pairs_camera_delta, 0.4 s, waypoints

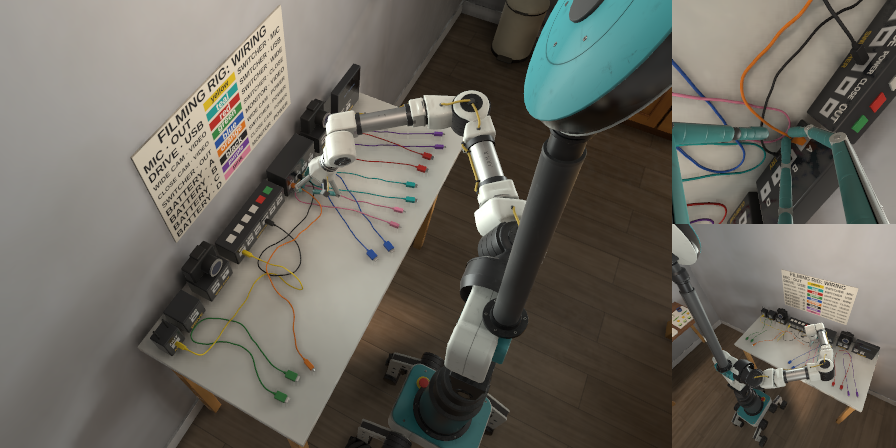R -103 -111 1631, -40 32 86, -82 -55 -18, 22, tips 0 -29 167, 7 9 200, -9 9 201. Base. Camera 1367, 0 -53 -85

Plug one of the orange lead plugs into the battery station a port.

position x=+9 y=-2 z=-30 rotation rx=-0.1 ry=+1.0 rz=+2.6 grip=+4 thumb thumb_x=+0 thumb_y=+0 thumb_z=+0 index index_x=-1 index_y=+0 index_z=+0 middle middle_x=+1 middle_y=+5 middle_z=+0 | base forward=+0 left=+0 turn_left=+0.0
